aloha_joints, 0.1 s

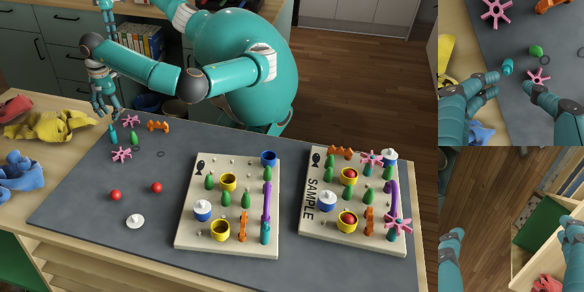R joints 141 111 -81 117 119 -110 -30, 364 -378 1057, 0 1 -100, 32 95 1, 126, tips 0 -75 146, 12 74 147, -12 74 147. L joints 123 46 -67 77 99 -102 -8, 570 69 983, 1 -3 -100, -37 93 -3, 30, tips 0 24 145, 12 -23 147, -12 -23 147. Torso joints 371. Base. Camera 820 1061 1661, -43 -63 -65, -82 57 -2
[2.144, 0.806, -1.162, 1.338, 1.721, -1.783, -0.147, 0.24, 0.000, 0.024, 0.145, 0.012, -0.023, 0.147, -0.012, -0.023, 0.147, 2.465, 1.931, -1.417, 2.037, 2.072, -1.927, -0.530, 1.00, 0.000, -0.075, 0.146, 0.012, 0.074, 0.147, -0.012, 0.074, 0.147, 0.371, 0.000, 0.000, 0.000]

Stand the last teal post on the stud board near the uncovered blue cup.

[2.137, 0.784, -1.192, 1.328, 1.712, -1.741, -0.152, 0.24, 0.000, 0.024, 0.145, 0.012, -0.023, 0.147, -0.012, -0.023, 0.147, 2.466, 1.931, -1.417, 2.037, 2.073, -1.927, -0.530, 1.00, 0.000, -0.075, 0.146, 0.012, 0.074, 0.147, -0.012, 0.074, 0.147, 0.371, 0.000, 0.000, 0.000]
